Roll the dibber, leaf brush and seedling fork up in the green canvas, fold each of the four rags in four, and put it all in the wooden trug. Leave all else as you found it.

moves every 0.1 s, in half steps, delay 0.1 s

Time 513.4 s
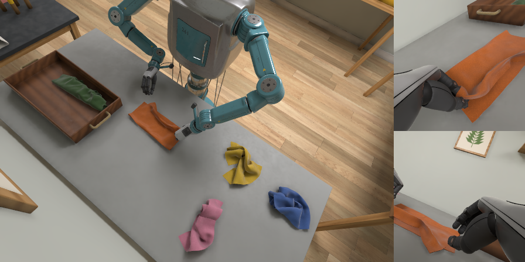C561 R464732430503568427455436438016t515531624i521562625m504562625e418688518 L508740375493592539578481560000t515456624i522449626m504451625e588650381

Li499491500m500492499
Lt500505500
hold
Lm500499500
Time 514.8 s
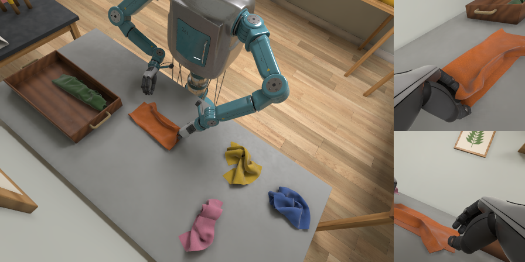C561 R464732430503568427455436438016t515531624i521562625m504562625e418688518 L513740379493592539578481560016t515469625i521438625m504438625e595650382

L530494520
L529492518499500498500
L527488512496502498500
L523484508492502499500
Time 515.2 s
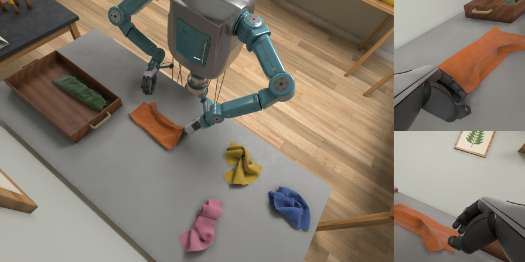C561 R464732430503568427455436438016t515531624i521562625m504562625e418688518 L519739383493592538577481560016t515469625i521438625m504438625e602649385

L519474506487502500500
L519466506484502499500
L517458502483502498500
L516456498483502498500
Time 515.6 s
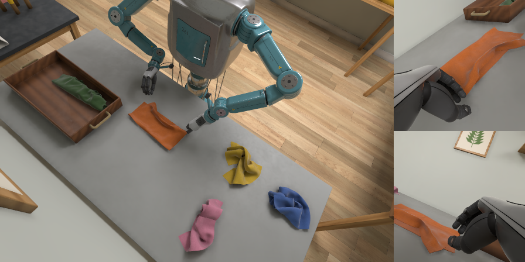C561 R464732430503568427455436438016t515531624i521562625m504562625e418688518 L524734384494595530578486561016t515469625i521438625m504438625e609648388

L512456496485502496500
L510462497489500498500
L504478499493500500500
L502492499
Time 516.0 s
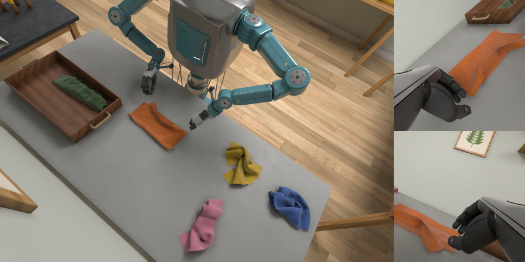C561 R464732430503568427455436438016t515531624i521562625m504562625e418688518 L527725383496598520578491561016t515469625i521438625m504438625e614646391

hold
hold
R502498496508500501500t500494500i500506500m500506500 L496502501t500495500i500505500m500505500
R504498492517500502500e494490482 L490504500
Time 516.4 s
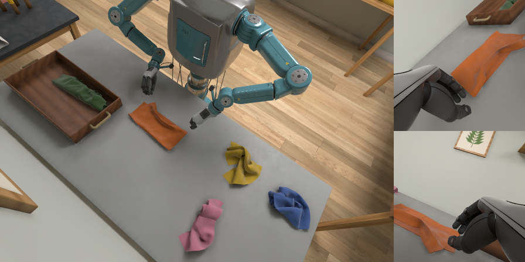C561 R464732430503568427455436438016t515531624i521562625m504562625e418688518 L527724383496598518578492561016t515469625i521438625m504438625e615646391

R504498489520500503500e494488475 L486506501498500501500t500497500i500503500m500502500
R506498488522502503500 L484506499496500501500t500494498i500503499m500501499e482498489
R506498488527502502500 L483508498t500499500i500501500m500501500
R508498487528502501500 L480510497497500502500
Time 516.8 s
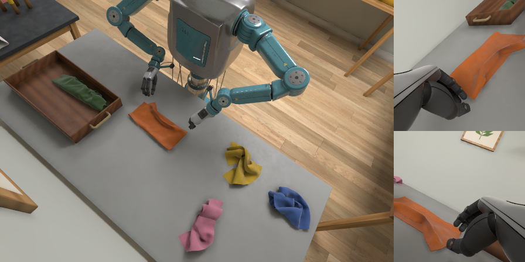C561 R464732429501577437456443430027t515526624i521568625m504568625e417686514 L524725383495598517579493561007t515464624i521442625m504441625e613646390

R506498485530500503500 L482512499497498502500
R505500484531500504500 L482514499497500502500
R507500482534500505500 L480514497497500502500
R507500482534502505500 L480516497497500502500
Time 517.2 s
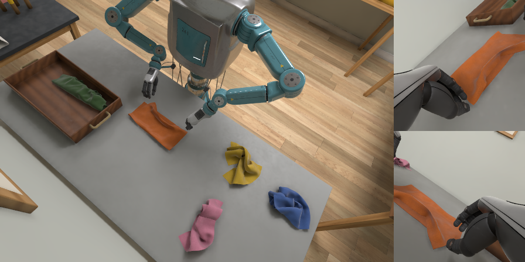C561 R466732426499589454456458420028t515526624i521568625m504568625e417683507 L521728383494599515578495562006t515464625i521443625m504443625e608647387

R506500481534502505500e508478444 L482518496495498504500
R504502482534502505500 L483520498
R505502484531500502500 L483518498497500502500
R504504485526500501500 L482518499497500502500
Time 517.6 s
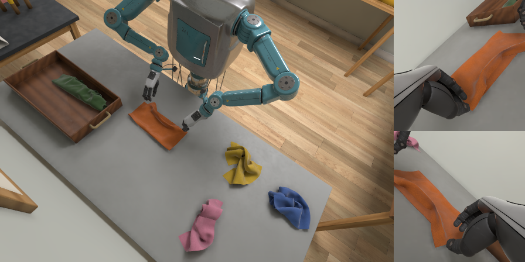C561 R467733423495597477457477413028t515526624i521568625m504568625e419679495 L517732382492599513578498563006t515464625i521443625m504443625e604650386

R502510486517500500500 L483520498
R502518486509500498500 L486522495
R502522489506500498500 L489522496
R500524490505500496500 L489520498
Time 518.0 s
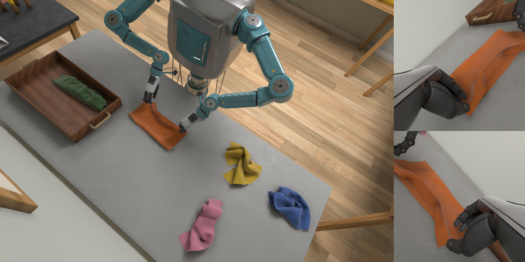C561 R467735421495599490457489411028t515526624i521568625m504568625e421678490 L513736381492599511578499563006t515464625i521443625m504443625e601653385

R498524491505500496500 L490518497
R500520493503500498500 L492516496
R499512496
hold
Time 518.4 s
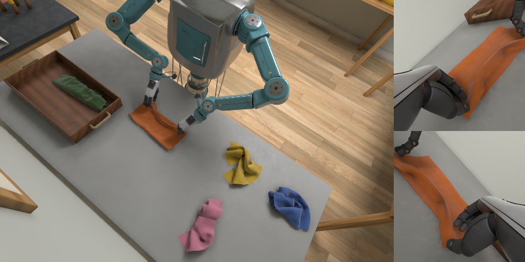C561 R467740419497600494456493410028t515526624i521568625m504568625e423680489 L511740380491599511578500563006t515464625i521443625m504443625e598656384

hold
R500500500
hold
L500502500
L500504500
R500502500 L498504501
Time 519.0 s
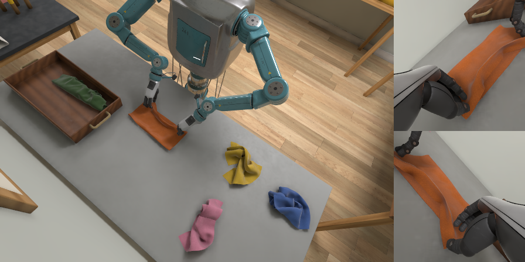C561 R467740419497600494456493410028t515526624i521568625m504568625e423680489 L511740380491599511578500563006t515464625i521443625m504443625e598656384

R500504500 L500506500
L500506500
R502504499 L500508500
R502504499 L500508500
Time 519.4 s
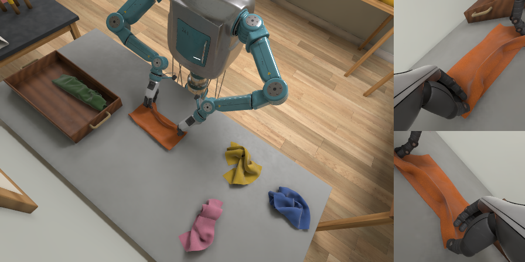C561 R467741419497600494456493410028t515526624i521568625m504568625e423680489 L511741380491599511578500563006t515464625i521443625m504443625e597657384

R500504500e501496494 L500508500
R500504500 L499508498
L499506498
R500502500 L500506500
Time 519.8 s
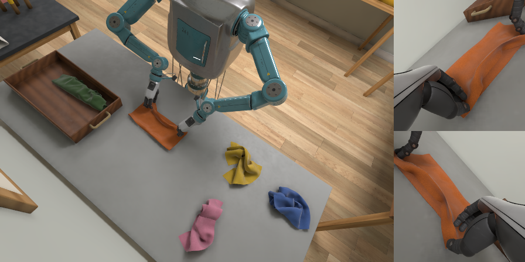C561 R467742419497600494456493410028t515526624i521568625m504568625e423680489 L511743380491599511578500563006t515464625i521443625m504443625e597658384

R500502500 L501508502
R500500500 L500500500m500498501
Lm500498502
Lm500498502
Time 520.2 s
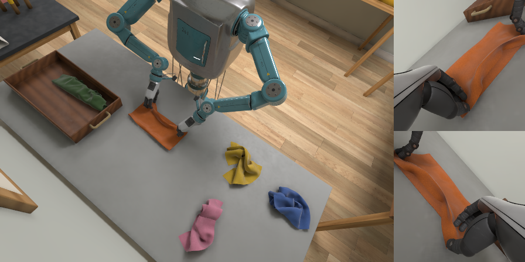C561 R468742419497600494456493410028t515526624i521568625m504568625e423680489 L511743380491599511578500563005t515464625i521443625m504444624e597658384

Lm499498502
Lm499497502
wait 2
Lm500496501
R500502500
R500504500
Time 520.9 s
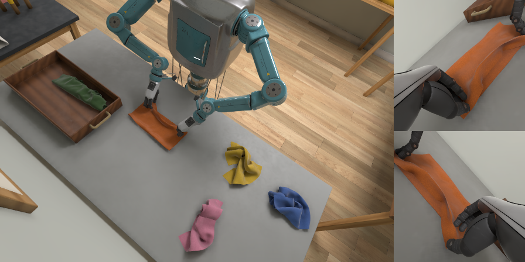C561 R468742419497600494456493410028t515526624i521568625m504568625e423680489 L511743380491599511578500563006t515464625i521443625m504444625e597658384

R500506500 L501502502
R500506500
R500506500
R500506500t500502500i500499500
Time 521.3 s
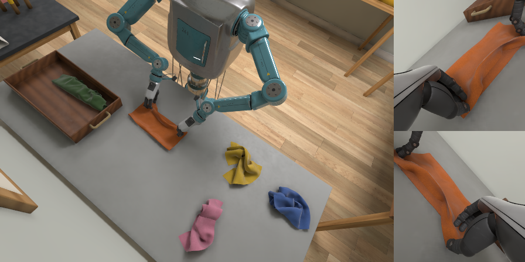C561 R468743419497600494456493410028t515526624i521568625m504568625e423680489 L511743380491599511578500563006t515464625i521443625m504442625e597658384

Rt501507499i500496499m500498499
Rt501511498i500493498m500496499 Lm501498502
Rt501513497i500492498m500496499
Rm500496499
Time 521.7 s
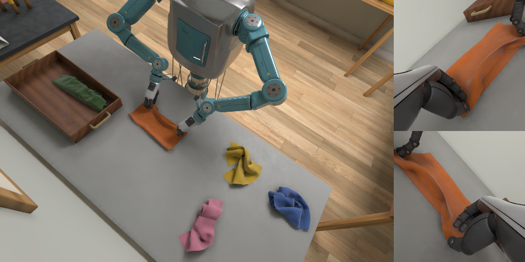C561 R468743419497600494456493410017t516533623i521564624m504566624e423680489 L511743380491599511578500563006t515464625i521443625m504442625e597658384

Rt501506498i500496499 L500502500
Ri500497500m500497500
R500502500t500502500 Lm499497501
Rt500502500i500497500
R500504500t500502500m500498500
hold
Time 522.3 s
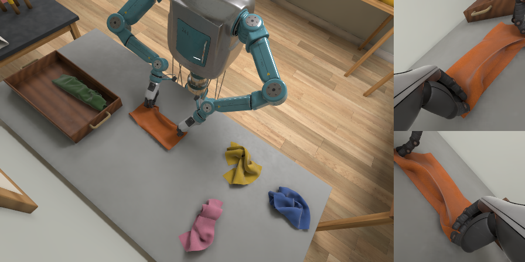C561 R467743419497600494456493410003t516541621i521558624m504561624e424681489 L511743380491599511578500563006t515464625i521443625m504442626e597658384

Rt500499501i499500500 Lm500498501
R500504500t499497502i500501501m500500501
Rt499495502i500502501
Rt500499500i500499500m500499500
Rt500505499i500496499m500497500
hold
Rt500505499
Rt500505498i500496499m500497500
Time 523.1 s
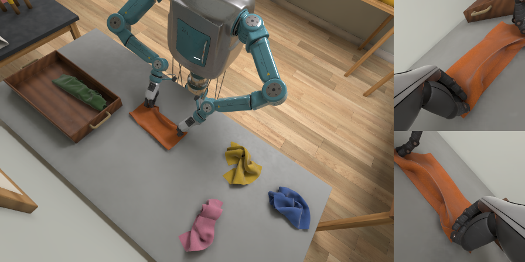C561 R467743419497600493456493410001t516542622i521556624m504558624e424681489 L511743380491599511578500563006t515464625i521443625m504442625e597658384

Rt500506498
Ri500495498 Lm500499500
R501504502
hold
Ri499495499
Rm501498499
hold
Rm500497499 Lm499499501
Rt500507498i500494498
hold
Lm500499501
hold
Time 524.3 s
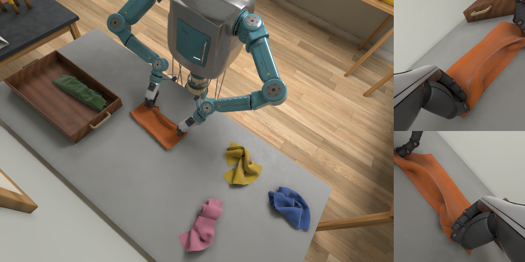C561 R468743419497600493456493410000t516542623i521556624m504556624e424681489 L511743380491599511578500563006t515464625i521443625m504442625e597658384

R498502501
R498498501
R497494500
R497490500t500507497
R498486497 Lm501499501
R498484497
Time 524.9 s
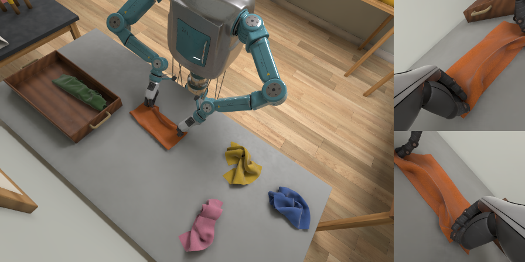C561 R467742419497600494456493410000t516542623i521556624m504556624e423680489 L511743380491599511578500563006t515464625i521443625m504443625e597658384

R495482496
R495482496 Lm500499501
R495480494500502500500
R494478492
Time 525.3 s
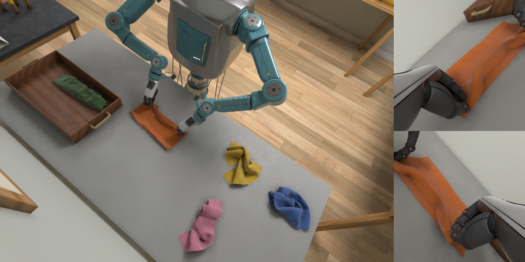C561 R467739418497600494456493410000t516542622i521556624m504555624e422679489 L511743380491599511578500563006t515464625i521443625m505443625e597658384

R490474487500506500500
R488470484498512501500
R486466478498514501500e504484479
R482466473498514501500e503480478 Lm499498501
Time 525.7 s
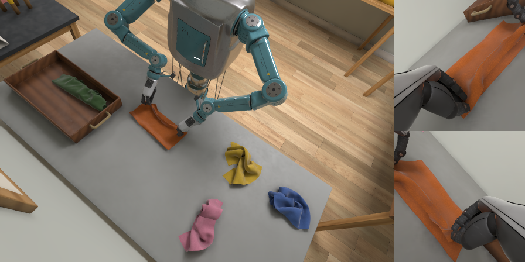C561 R465733416496600493452492412000t516542622i521556624m504555624e422677487 L511743380491599511578500563006t515464625i521443625m505443626e597658384

R479468468500514503500
R479470468498514501500 Lm499498500
R480472467497514502500
R483476468497512502500
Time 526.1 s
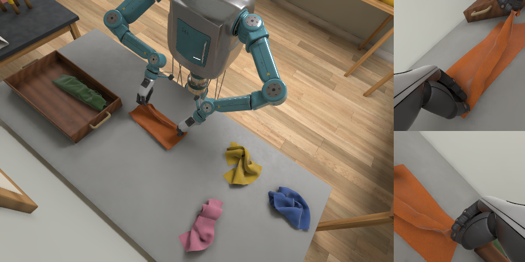C561 R461726410495600493444491418000t516542622i521556624m504555624e423673483 L511743380491599511578500563006t515464625i521443625m504443625e597658384

R483480468497512502500
R485484466497510502500 Lm500499501
R486486468496510505500
R488486467496508505500
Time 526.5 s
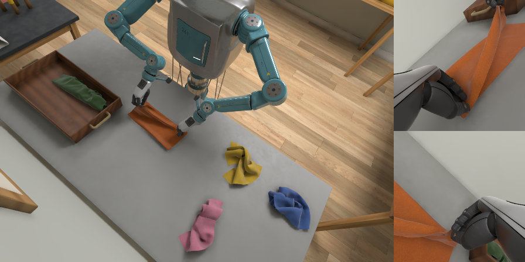C561 R457722403493599491437489423000t515542622i521556624m504555624e425672479 L511743380491599511578500563006t515464625i521443625m504442625e597658384

R489488466497508502500e514488479
R490488467497508502500e516488478
R492490469497508502500e516490481 Lm501499501
R493494470497508502500
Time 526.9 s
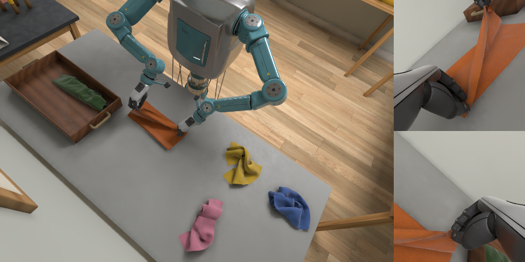C561 R455719396489599490433485428000t515542622i521555624m504555624e429670475 L511743380491599511578500563006t515464625i521443625m504442625e597658384

R492496473498506501500
R493496478498506501500
R496496485
hold
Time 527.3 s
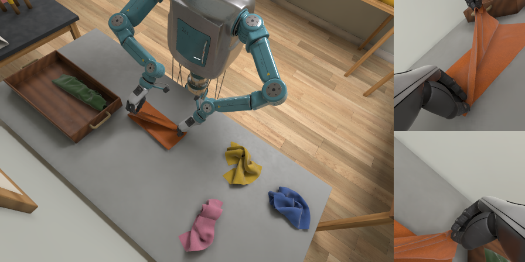C561 R453718390488599489429484431000t515542622i521555624m504555624e432669471 L511743380491599511578500563006t515464625i521443625m505443625e597658384

R499500498i499494498 Lm499499501
hold
hold
Li501500500
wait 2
R496506488
R493510478500498500500
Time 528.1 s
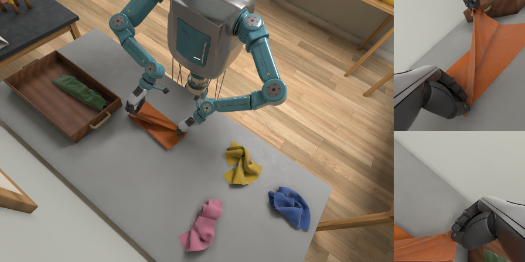C561 R453718390488599489429483432000t515542622i521555624m504555624e433669471 L511743380491599511578500563006t515464625i522443625m504443625e597658384

R492514473
R492514476498496501500
R493516480 Lm500498500
R495516486497496500500
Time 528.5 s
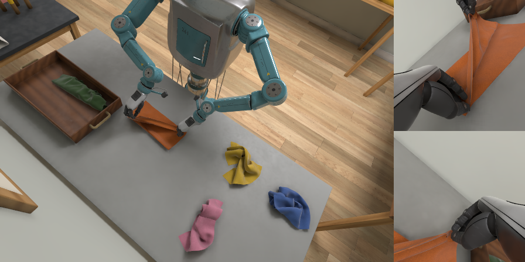C561 R452721385488599489430483431000t515542622i521555624m504555624e435669469 L511743380491599511578500563006t515464625i522443625m504443626e597658384

R499514496499490498500
R499512506500486500500
R502512519502482499500 Li499500500
R502512529502480499500
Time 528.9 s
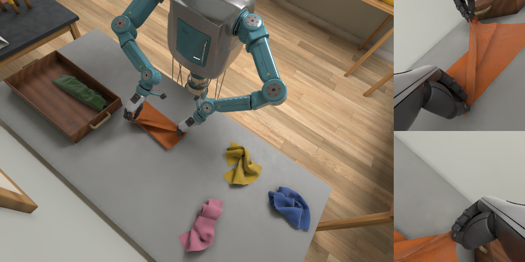C561 R451724383489599487434483426000t515542622i521555624m504555624e434670470 L511743380491599511578500563006t515464625i522443625m504442625e597658384

R503510538502478499500e461498534
R505510544502476499500e458496537 Lm500499501
R506510548503476498500
R508512547503476498500
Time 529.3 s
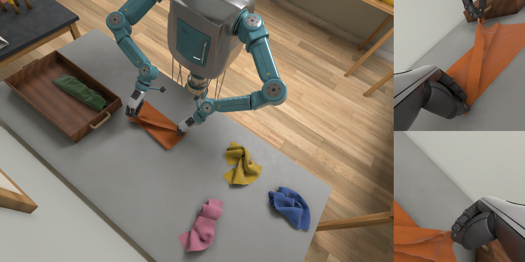C561 R452726391491599487447484417000t515542622i521555624m504555624e427670477 L511743380491599511578500563006t515464625i521443625m504442625e597658384

R507514542503476498500
R506516538503474498500
R508518537503474498500
R509520536503474500500 Lm501499501
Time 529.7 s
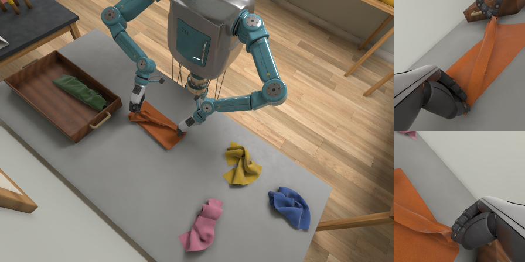C561 R453728400495599487462486408000t514542622i521555624m504555624e420671485 L511743380491599511578500563006t515464625i521443625m504442625e597658384

R510520533503476500500
R510520533503476498500
R507520532503476498500e482490526 Lm500499501
R508518531502476499500
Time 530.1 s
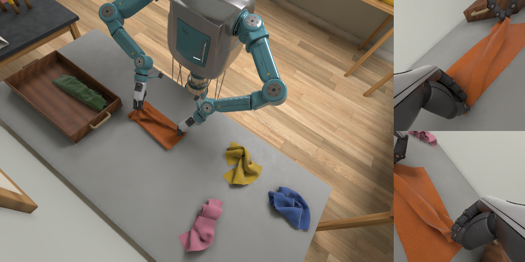C561 R455733407497599488479488403000t514542622i521555624m504555624e416671492 L511743380491599511578500563006t515464625i521443625m505443625e597658384

R509518528502478499500 Lm499499501
R510518527502480499500
R509516526503482500500
R508516524503484500500
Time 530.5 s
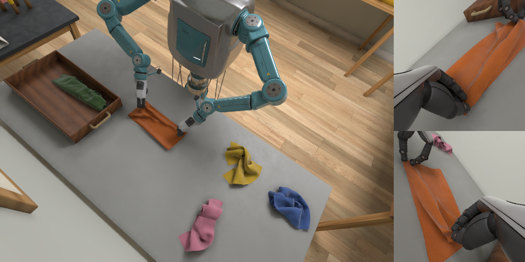C561 R457736413500599489495489401000t514543622i521555624m504555624e413670496 L511743380491599511578500563006t515464625i521443625m504443625e597658384

R508516521502484499500
R507514520502486499500
R508512517503486500500
R506512515501488502500
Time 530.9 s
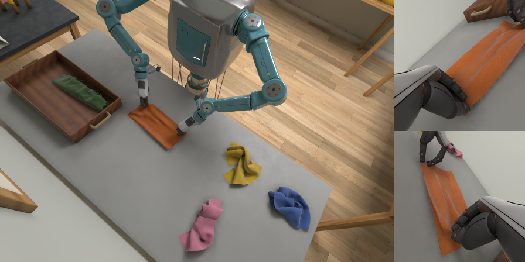C561 R459739418501600490506490401000t514543622i521555625m504555624e412670499 L511743380491599511578500563006t515464625i521443625m504443625e597658384

R503508510500494500500
R501502504
hold
hold
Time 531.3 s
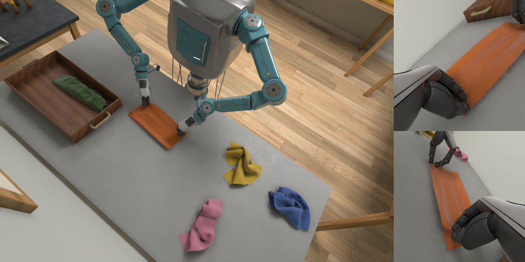C561 R460741420501600491512491401000t514543622i521555625m504555623e411670500 L511743380491599511578500563006t515464625i521443625m504443626e597658384

hold
R500504500
R500506500
R500506500t502501500i500499499m500503501
Rt501490501i500507500m500510501
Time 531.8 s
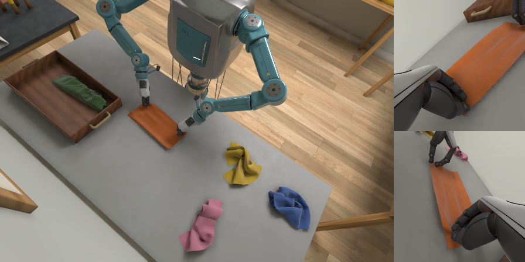C561 R460742420501600491511491401000t514543622i521556625m504555623e412670500 L511743380491599511578500563006t515464625i521443625m504443626e597658384

Rt501483502i500513501m500514502
Rt500482502i500513501
Rt500489502i500508501
Rt500495500 Lm500498500
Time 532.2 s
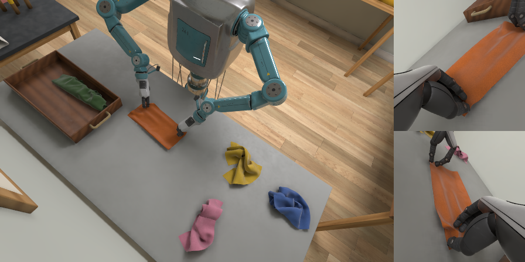C561 R460742420501600491511491401026t515527624i521568625m504568625e412670500 L511743380491599511578500563006t515464625i521443625m504443625e597658384

Rt500499500
R500500500
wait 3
R500500503
R499500506 Lm500499501
R499500506
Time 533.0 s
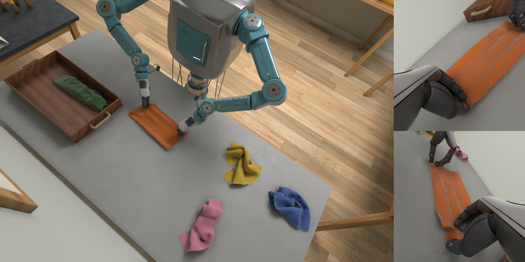C561 R460742421501600491512491401030t515524624i521569626m504569625e411670501 L511743380491599511578500563006t515464625i521443625m504442625e597658384

R499500506
R499500506
R499500506
R499500506 Lm499499501
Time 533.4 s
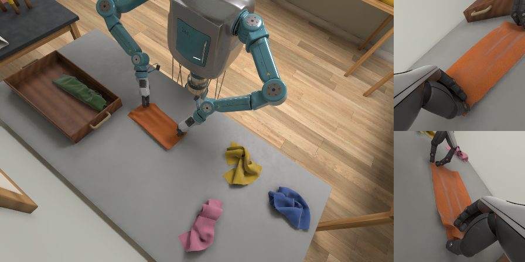C561 R460742422501600491512491401030t515524624i521569626m504569625e411670502 L511743380491599511578500563006t515464625i521443625m504442625e597658384

R500500507
R499500506
R500500503 Lm500499501
hold
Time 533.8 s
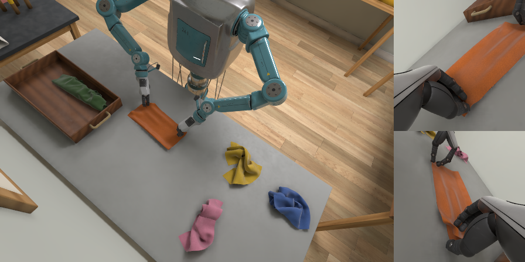C561 R460742423501600491512491401030t515524624i521569626m504569626e411670503 L511743380491599511578500563006t515464625i521443625m503443625e597658384

hold
R500494500 L500498500
R500488500 L500492500
R500482500 L502486499
R500480500e494480495 L502482499
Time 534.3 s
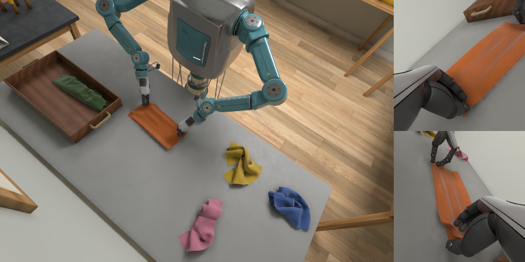C561 R460741423501600491511491401030t515524624i521569626m504569626e410670503 L511742380491599511578500563006t515464625i521443625m504442626e597657384

R500480500e494480495 L502480499m500501499
R500480500501498502500t500498500i500502500m500503500e495482496 L503478498t500502499i500498500m500499499
R502480499503486500500t500492500i500508500m500508500 L506476495500504500500t500507499i500492500m500493499
R504480492503474500500t500487500i500513500m500513500 L509474496500508500500t500513500i500487500m500487500
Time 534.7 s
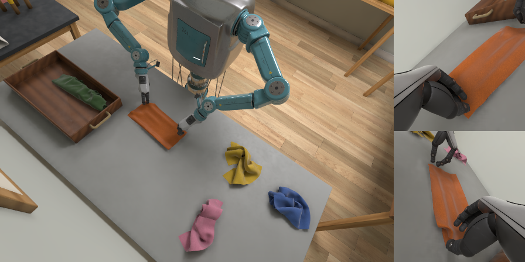C561 R460737423501600491512491401030t515524624i521570626m504569626e409666502 L511738380491599511578500563007t515464625i521442625m504442625e599655384

R506482485504468502500t500487500i500513500m500513500 L514472495501512502500t500515500i500485500m500485500
R510482480504466502500 L520470493503512500500
R514480472504466502500 L530468490503512500500
R518480467506466501500 L534468489502512499500
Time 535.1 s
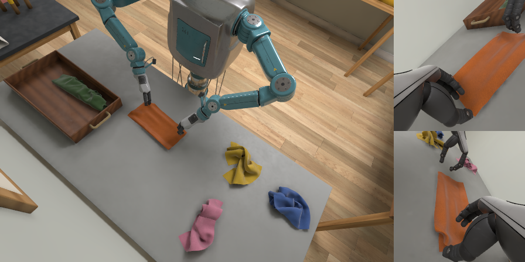C561 R461733421501600494533494406058t515511624i521583626m504583626e408657497 L514732379492599512582500557036t515478624i521427625m504427625e603650385

R518482461506466501500 L542470489500512500500
R518484457504468502500e538434427 L543470488501512502500
R520486453504470502500e539460438 L546470488503510500500
R521488452504472502500e534492452 L546470488503510500500e547494530
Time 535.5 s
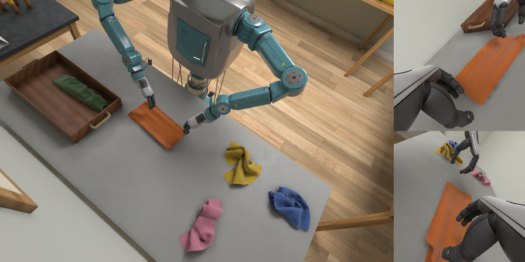C561 R465729413501600497554497416060t515510624i521584626m504584626e414644483 L522726377492599514587500550040t515480624i521426625m504426625e611644389

R522488453503474500500e528520467 L546474488502510499500e548504531
R525492456503476500500 L543476488500510500500
R523492460501478502500 L540478490501508502500
R518496467501480502500 L534480492501508502500
